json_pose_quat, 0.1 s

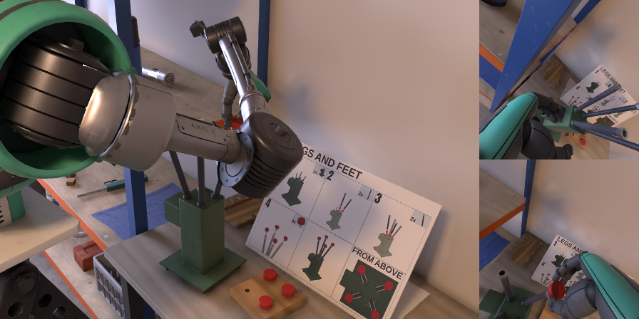R 525 -20 396, -17 18 -97, 97 -12 -19, 24, tips 15 28 124, 24 66 125, 6 67 125, -10 43 56, -22 42 51. L 393 160 300, 13 -94 -33, -79 -30 54, 44, tips 14 -17 124, 24 -76 125, 6 -76 125, -10 -40 66, -22 -39 59. Base. Camera -284 -741 897, 66 58 -48, 66 -75 1
{"right": {"position": [0.525, -0.020, 0.396], "rotation": [0.123, -0.749, -0.651, 0.005], "gripper": 0.024, "thumb": [0.015, 0.028, 0.124], "index": [0.024, 0.066, 0.125], "middle": [0.006, 0.067, 0.125], "ring": [-0.010, 0.043, 0.056], "little": [-0.022, 0.042, 0.051]}, "left": {"position": [0.393, 0.160, 0.300], "rotation": [0.495, 0.746, -0.327, 0.303], "gripper": 0.044, "thumb": [0.014, -0.017, 0.124], "index": [0.024, -0.076, 0.125], "middle": [0.006, -0.076, 0.125], "ring": [-0.010, -0.040, 0.066], "little": [-0.022, -0.039, 0.059]}, "base": [0.000, 0.000, 0.000]}

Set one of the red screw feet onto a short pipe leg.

{"right": {"position": [0.525, -0.020, 0.392], "rotation": [0.123, -0.749, -0.651, 0.006], "gripper": 0.010, "thumb": [0.015, 0.029, 0.124], "index": [0.024, 0.066, 0.126], "middle": [0.006, 0.066, 0.125], "little": [-0.022, 0.041, 0.051]}, "left": {"thumb": [0.015, -0.017, 0.124], "ring": [-0.010, -0.040, 0.065]}}
